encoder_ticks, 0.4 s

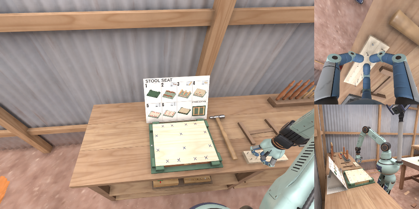R joints 51 44 111 10 23 -59, 279 -365 836, 0 0 -100, 100 -2 0, 16, tips 0 -16 133, 14 8 133, -14 8 132. Torso joints 313. Base. Head -5 48. Camera 48 203 1564, 67 -6 -74, -9 -100 0
2629,2544,3307,2160,2311,1377,16,0,-16,133,14,8,133,-14,8,132,313,0,0,2048,1992,2595

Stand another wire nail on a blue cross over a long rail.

2628,2553,3305,2163,2303,1376,16,0,-16,133,14,8,133,-14,8,132,313,0,0,2048,1992,2595
